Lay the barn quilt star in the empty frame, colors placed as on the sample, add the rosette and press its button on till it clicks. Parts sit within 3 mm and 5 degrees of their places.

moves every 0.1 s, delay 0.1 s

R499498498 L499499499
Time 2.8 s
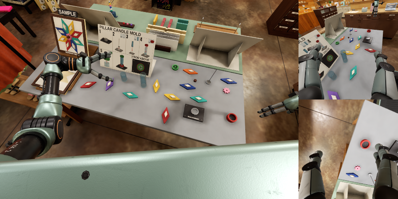C562 R660658314500600500400500493126t500425646i512574647m488574647e638559249 L448632366592534521517516403126t500575645i512426647m488426647e413610276 E496562

E510498
E535493
L499499498 E569487
E599481
E614478
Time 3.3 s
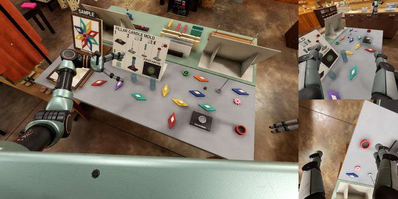C560 R674659277500600500401500514126t500425646i512574647m488574647e638560218 L478633374594534501495515401126t500575645i512426647m488426647e424610293 E508560

E608479
E582484
hold
hold
hold
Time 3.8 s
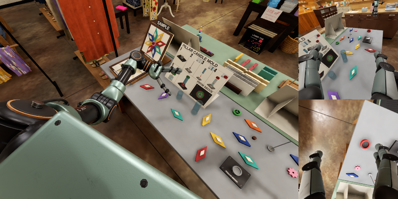C555 R678660204500600500415500552126t500425646i512574647m488574647e621562164 L535634370587534464457515411126t500575645i512426647m488426647e454612317 E531555

hold
hold
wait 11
R490504501501499500500 L495502497505501500500t500492500i500508500m500508500
R481512504502498502500 L491504495510502500500t500488500i500512500m500512500
R468523508504496503500 L488506494516503502500t500489500i500511500m500511500
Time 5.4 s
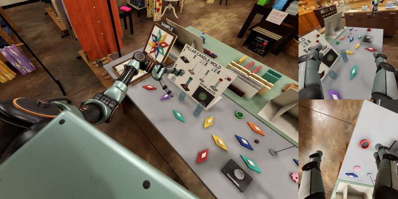C555 R674663203499600501414498551126t500425646i512574647m488574647e621561162 L535635368586536464455521413118t500568646i512433647m488433647e453613316 E532555

R457531512506495504500 L488506493521503506500t500491500i500511500m500511500
R443537516508493505500 L488506491528504511500t500493500i500511500m500511500
R434538520510493506500 L488506490532504515500t500494500i500511500m500511500
R429535523512494506500 L488505491534506518500t500494500i500511500m500511500
R426530526514495506500 L489506491535507520500t500494500i500511498m500511498
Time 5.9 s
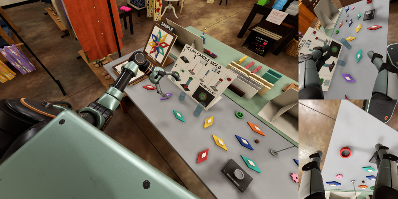C555 R646681213489598515410484541126t500425646i512574647m488574647e613575156 L529640365573566484442548435090t500556646i512449647m488449647e448619307 E532555

R424522529515495505500 L489507491535510521500t500493499i500511493m500511493
R425514531516496505500 L488508491533513521500t500492499i500512488m500512488
R424506533517498505500 L486509490532518521500t500491498i500512486m500512486
R424498535518499505500 L484511489530521521500t500491495i500511490m500511490
R426488537519501504500 L483513489528523522500t500491492i500511495m500511495
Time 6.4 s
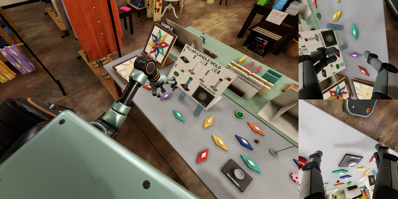C555 R607688230479589541410466528126t500425646i512574647m488574647e596588147 L523645361545588516413547485058t500544644i512469632m488469632e456626292 E532555

R428480539521503503500 L483514488526523523500t500490488i500503498m500503498
R433470540522506502500 L482513488522522521500t500489488i500505499m500505499
R440466537521508500500 L482513489516521518500t500490492
R451479524515509498500 L484512491511518513500t500493496i500503500m500503500
R463501506505509497500 L487510493506513508500t500494499
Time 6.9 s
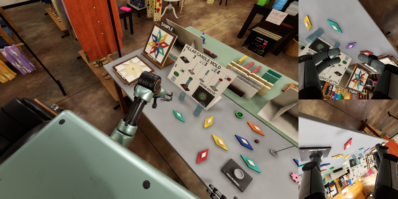C555 R576675249485569571413456524126t500425646i512574647m488574647e565598140 L514652356525591534406513532036t500529629i512476630m488476630e462630274 E532555

R475531482493505498500 L492505497t500505504i500501500m500501500
R484553464483501499500 L497502499501502501500t500497500
R490564451477497502500
R491561447476496504500 Lt500495498
R488558441475495505500
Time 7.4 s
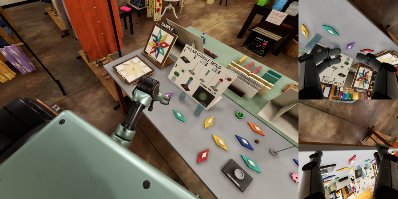C555 R567700231486586549414465536126t500425646i512574647m488574647e548604143 L513653355524590535408510538032t500525629i512477630m488477630e461630271 E532555

R486552440475495505500
R483546437475496506500 L498499500
R482540434475496507500
R480535429473495509500
R479530428473495510500
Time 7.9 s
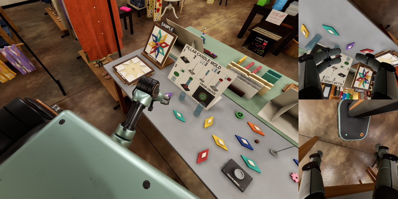C555 R559724197473596507414472543126t500425646i512574647m488574647e546609148 L513653355524590535408510538031t500524629i512477630m488477630e462630271 E532555

R477522425472496511500
R476515426472496511500
R478507436475496510500
R480502448479497508500
R487499465486498506500
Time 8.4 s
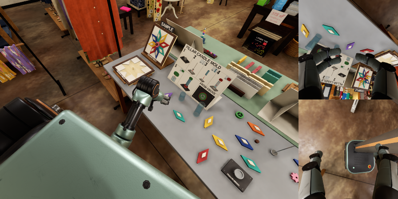C555 R547731161457583464416477549126t500425646i512574647m488574647e546613154 L513653355524590535408510538031t500524629i512477630m488477630e461630271 E532555

R492498479491499504500
R496499490
hold
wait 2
R500499500
hold
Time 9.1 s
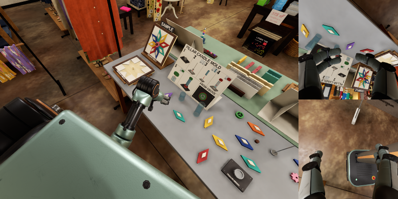C555 R545730155455578457416478550126t500425646i512574647m488574647e546614155 L513653355524590535408510538031t500524629i512477630m488477630e461630271 E532555

L499499499
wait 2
L499499500
hold
R499500500 L499500500
R499503500e500504501 L499503500e500503501
R500509500e500510501 L499509500e500510501
R500516500e500517500 L499516500e501517501
R500522500e500523502 L500522500e500521500
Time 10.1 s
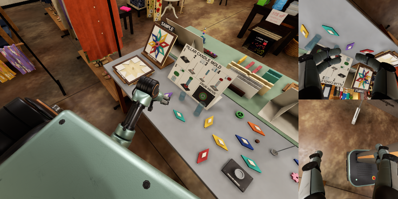C555 R545731155455578457416478550126t500425646i512574647m488574647e546615155 L512653355524590535408510538031t500524629i512477630m488477630e461631271 E532555

R499528500e501527505 L500527500e499523499
R499527500e501526505 L500527500e499523499
R500523500e500523502 L499523500e500522500
R500521500e500522500 L499521499e500522500
R500520500e500521499 L499520499e500522500
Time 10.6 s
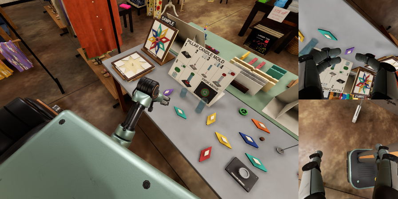C555 R545733155455578457416478550126t500425646i512574647m488574647e547616156 L512655355524590535408510538031t500524629i512477630m488477630e461631271 E532555

R499521499e499522499 L499521499e500522500
R499520499e499521499 L499520500e500522501
R499521499e500522500 L499521500e500522501
R500521500e500522500 L500521500e501522501
R500521500e500522500 L500521500e501522500
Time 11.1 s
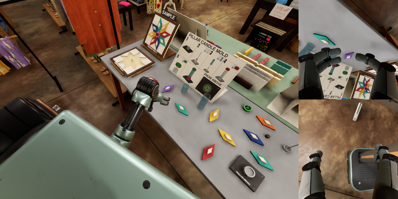C555 R545732155455578457416478550126t500425646i512574647m488574647e546616156 L512655355524590535408510538031t500524629i512477630m488477630e461631271 E532555

R500521500e500522500 L500521500e501522501
R499517500e499519498 L499517500e501521501
R499512500e499515495 L499512499e502519502
L499505500
R500501500
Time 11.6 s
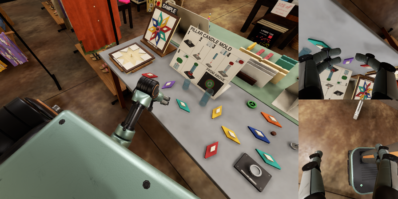C555 R545730155455578457416478550126t500425646i512574647m488574647e546614154 L512653355524590535408510538031t500524629i512477630m488477630e461630271 E532555

hold
R500501500
hold
hold
B501500495
B502499485
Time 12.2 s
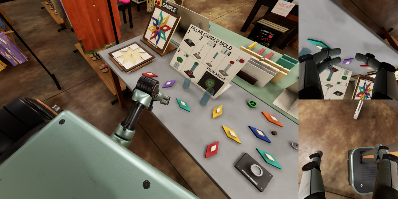C555 R545731155455578457416478550126t500425646i512574647m488574647e546614155 L512653355524590535408510538031t500524629i512477630m488477630e461630272 E532555

B503498473
B504498463
B506498454
B507497444
L500500500 B508496436
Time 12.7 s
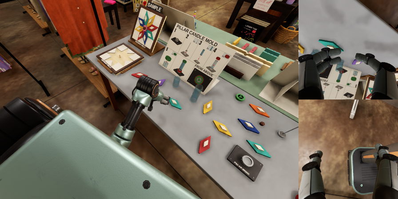C555 R545731156455578457416478550126t500425646i512574647m488574647e545614154 L512653356524590535408510538031t500524629i512477630m488477630e463630273 E532555

B509496430
B510496425
B510495419
B510495418
B510495415
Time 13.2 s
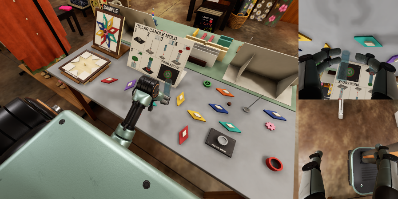C555 R545731155455578457416478550126t500425646i512574647m488574647e545614153 L513653355524590535408510538031t500524629i512477630m488477630e463630272 E532555

B510495416
B510495420
B510495423
B509496427
B508496433
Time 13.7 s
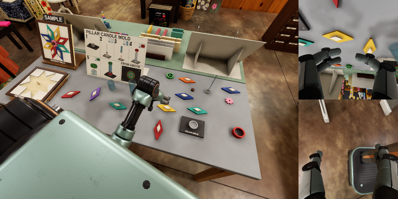C555 R545731155455578457416478550126t500425646i512574647m488574647e545614154 L512653355524590535408510537031t500524629i512477630m488477630e463630272 E532555

B507497442
B507497451
B505498460
B504498471
B502499482
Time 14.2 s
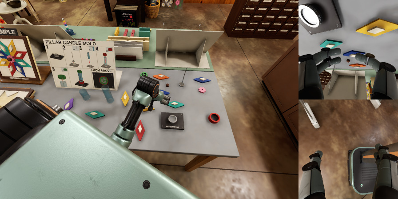C555 R545731155455578457416478550126t500425646i512574647m488574647e546614154 L512653355524590535408510537031t500524629i512477630m488477630e462630272 E532555

hold
hold
hold
hold
hold
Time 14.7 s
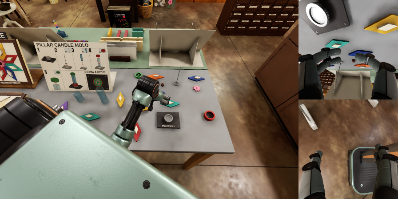C555 R545731155455578457416478550126t500425646i512574647m488574647e546614155 L513653355524590535408510538031t500524629i512477630m488477630e461630271 E532555

L500500501500501500500
L499500506501504502500
L499500513502509504500
L499501521503516507500
L498503527502523511500
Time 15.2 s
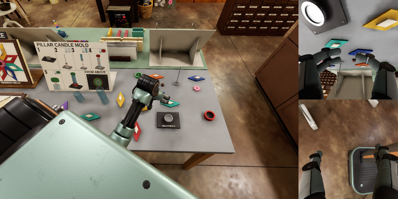C555 R545731156455578457416478550126t500425646i512574647m488574647e546614155 L512653359524591535411506546031t500524629i512477630m488477630e460630277 E532555

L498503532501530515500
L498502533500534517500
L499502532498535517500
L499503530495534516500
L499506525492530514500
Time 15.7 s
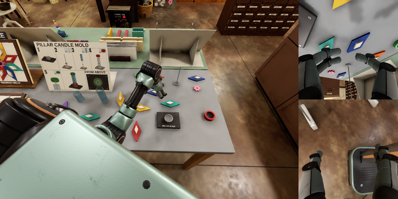C555 R545731155455578457416478550126t500425646i512574647m488574647e546614155 L512655375514596523451487586031t500524629i512477630m488477630e464622299 E532555

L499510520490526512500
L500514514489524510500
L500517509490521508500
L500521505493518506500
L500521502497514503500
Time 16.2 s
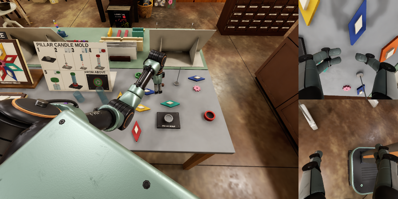C555 R545731155455578457416478550126t500425646i512574647m488574647e546614154 L511663383502600502493498600031t500524629i512477630m488477630e472612313 E532555

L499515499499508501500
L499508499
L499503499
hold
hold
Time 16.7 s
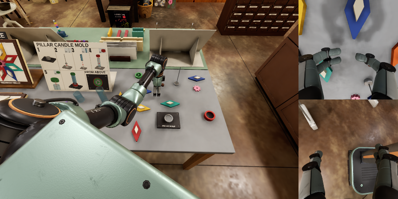C555 R545731155455578457416478550126t500425646i512574647m488574647e546614155 L511669383500600500503500600031t500524629i512477630m488477630e473612314 E532555

hold
L500493499
L498487499
L491483501502500499500
L482484502504500498500
L469489504507500497500
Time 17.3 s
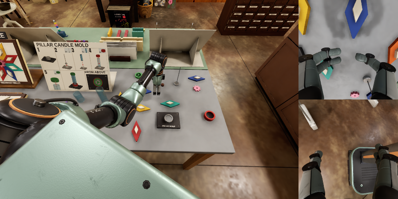C555 R545731155455578457416478550126t500425646i512574647m488574647e546614155 L509664383501600502503498600031t500524629i512477630m488477630e469613313 E532555

L459495505507501497500
L454500506501501500500
L458503507494501503500
L471511506492501503500
L487517503495500502500
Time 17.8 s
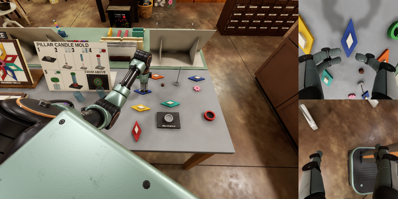C555 R545731155455578457416478550126t500425646i512574647m488574647e547614155 L490663387501600503505497600031t500524629i512477630m488477630e455614315 E532555

L497515500498500501500
L500507499
hold
hold
hold
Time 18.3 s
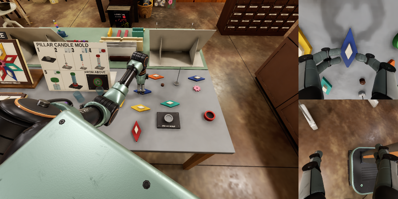C555 R545731155455578457416478550126t500425646i512574647m488574647e546614155 L488669387500600500505500600031t500524629i512477630m488477630e455614315 E532555

hold
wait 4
L500501498
L500504498
L500508499
L500511499
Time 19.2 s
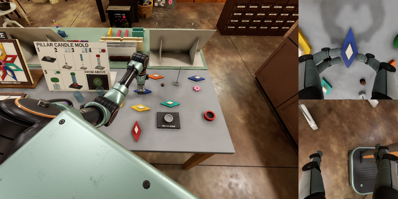C555 R545731155455578457416478550126t500425646i512574647m488574647e546614155 L488670387500600500505500600031t500524629i512477630m488477630e455614314 E532555

L500509500
L499506499
hold
hold
hold
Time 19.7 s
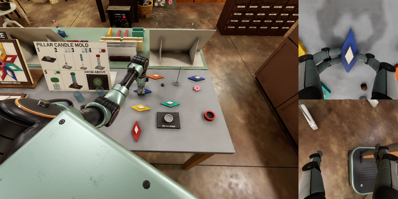C555 R545731155455578457416478550126t500425646i512574647m488574647e546614155 L488674387500600500505500600031t500524629i512477630m488477630e456615314 E532555

Lt500496500i500505500m500505500
hold
Li500505500m500505500
Lt500497500i500505500m500505500
Li500505500m500505500
Lt500497500i500505500m500505500
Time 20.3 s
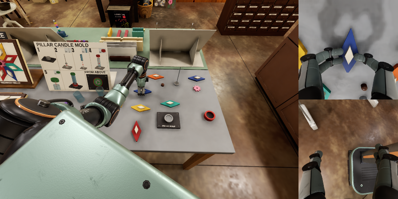C555 R545731155455578457416478550126t500425646i512574647m488574647e546614155 L488674387500600500505500600020t500520630i512483630m488483630e456615314 E532555

Lt500497500i500505500m500505500
Lt500496500i500505500m500505500
Lt500499500i500505500m500505500
Lt500499499i500501499m500501499
Lt500497497i500502498m500502498
L500500500t500494496i500503497m500503497
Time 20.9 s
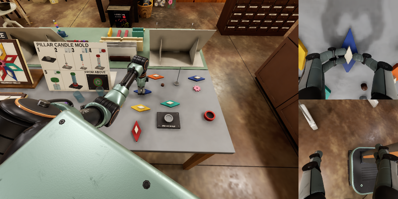C555 R545731155455578457416478550126t500425646i512574647m488574647e546614155 L488673387500600500505500600013t500518630i512488631m488488631e456615314 E532555

L500498500t500494497
L500495499t500493497i500505498m500505498
L500490499
L499486499t500494498i500506498
L499479499501498499500i500506497m500506497
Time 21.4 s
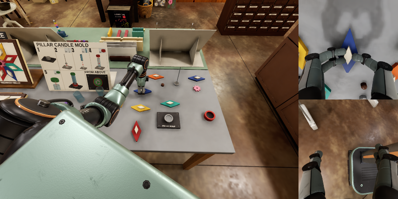C555 R545731155455578457416478550126t500425646i512574647m488574647e546614155 L488671387500600500505500600012t500516629i512487631m488488631e455614314 E532555

L499472499504495499500
L498467498508492498500
L497466498513490496500
L496467497516488493500
L494467496519486491500
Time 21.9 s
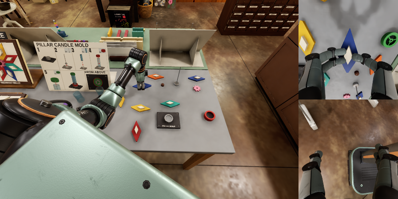C555 R545731155455578457416478550126t500425646i512574647m488574647e546614154 L487657387504599514493486599012t500516629i512488631m488488631e446618309 E532555

L490463495518482491500
L484456494514478490500
L476454494509476491500
L467460493505476492500
L464468493502479494500
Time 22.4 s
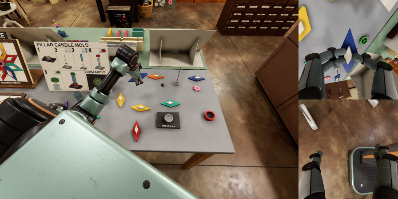C555 R545731155455578457416478550126t500425646i512574647m488574647e546614155 L479636385508591541455466583012t500516629i512488631m488488631e425614307 E532555

L468478493500485495500
L476484495500490496500
L485489496500494497500
L493494497
hold
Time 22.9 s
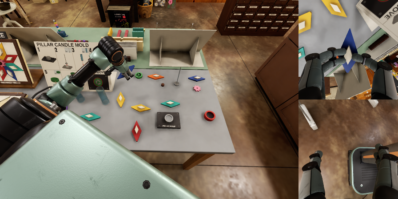C555 R545731155455578457416478550126t500425646i512574647m488574647e547614155 L467627382506590544436469571012t500516629i512488631m488488631e406600309 E532555

L500499500
hold
hold
hold
hold
B499505505
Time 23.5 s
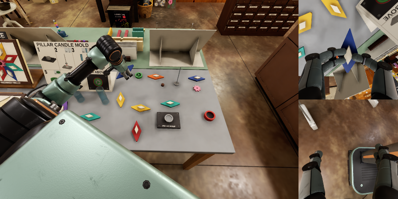C555 R545731155455578457416478550126t500425646i512574647m488574647e547614155 L466627382506590543437470571012t500516629i512488631m488488631e405600309 E532555

B498515514
B496526525
B494537535
B492546543
B490554550
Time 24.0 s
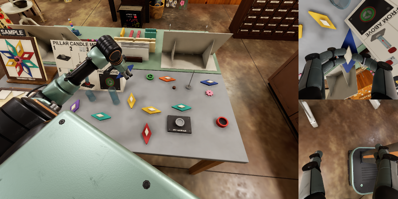C555 R545731155455578457416478550126t500425646i512574647m488574647e546614155 L466627382505590543437470571012t500516629i512488631m488488631e405600309 E532555

Lt500495499i500507496 B488561558
B487565563
B487567565
B486568567
B486569567
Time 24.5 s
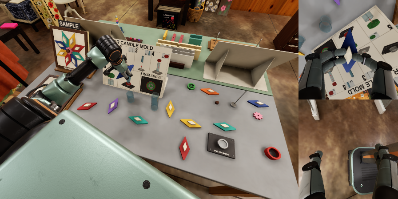C555 R545731155455578457416478550126t500425646i512574647m488574647e546614154 L466627382506590543437470571012t500517630i512488631m488488631e405599309 E532555

B486567565
B487565562
B488558556
B490553551
B492544544
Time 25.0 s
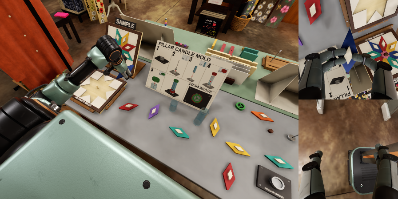C555 R546730155455578457416479550126t500425646i512574647m488574647e547614154 L467627382506590543437470571012t500517630i512488631m488488631e406600308 E532555

B494534534
B496523523
B498513513
hold
hold
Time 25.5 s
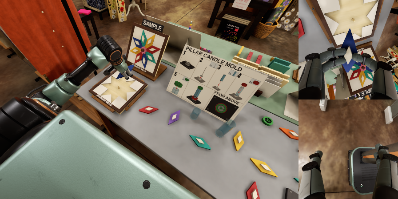C555 R546731155455578457416479550126t500425646i512574647m488574647e548614154 L467627382506590543437470571012t500517630i512488631m488488631e407600309 E532555

hold
hold
hold
hold
hold
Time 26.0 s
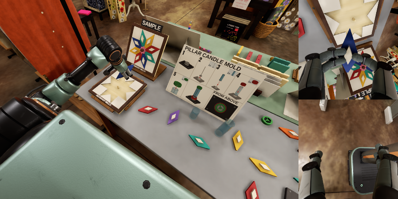C555 R545731155455578457416479550126t500425646i512574647m488574647e547614155 L467627382506590543437470571012t500517630i512488631m488488631e406600309 E532555

hold
hold
L495504498500498499500
L488510496500495498500
L477519494498490496500
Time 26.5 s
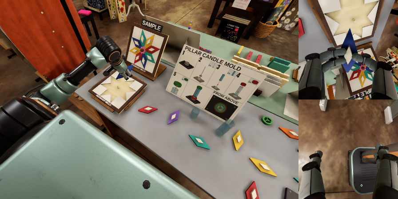C555 R545731155455578457416478550126t500425646i512574647m488574647e546614155 L464629382505590543434470569012t500517630i512488631m488488631e401597308 E532555

L469526492496485495500
L462535491493479493500
L460542491489474492500
L468545495484474491500
L480546498480477490500
